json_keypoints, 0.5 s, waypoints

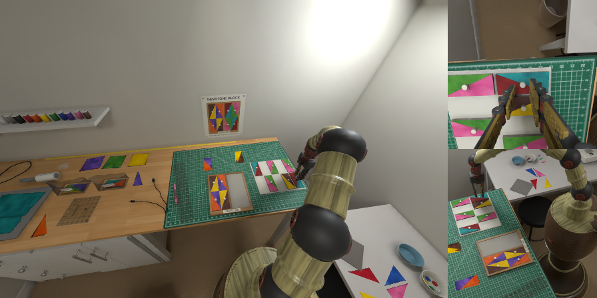R 475 -483 60, -1 0 -100, -99 16 1, 28. Base. Camera 56 160 864, 69 -22 -69, -30 -95 0
{"arm": {"points": [475.6, -482.7, 180.4, 498.3, -486.5, 60.2, 450.8, -478.7, 60.6]}, "base": [0.0, 0.0, 0.000]}

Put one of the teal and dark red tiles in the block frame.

{"arm": {"points": [475.4, -485.2, 157.4, 498.1, -488.8, 37.2, 450.6, -481.0, 37.6]}}
